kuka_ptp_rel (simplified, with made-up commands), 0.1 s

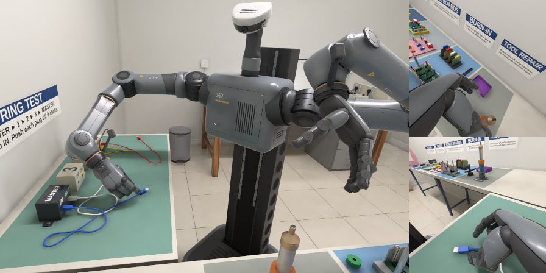R joints 69 71 -95 86 -36 67 127, 444 -170 38, -62 7 -78, 29 95 -14, 16, tips 17 24 123, 26 69 125, 6 44 75, -13 40 67. L joints -44 86 79 135 -103 100 -29, 391 374 322, 78 -12 -62, 18 -90 40, 96, tips 17 13 122, 29 -106 123, 6 -107 125, -18 -107 121. Torso joints 543. Base. Camera 828 447 506, -72 -59 -36, -65 76 5

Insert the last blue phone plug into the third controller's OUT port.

R: PTP_REL {A1 -0.16, A2 -0.06, A3 -0.04, A4 -0.07, A5 -0.01, A6 -0.10, A7 -0.16}
R: GRIP(16.5)
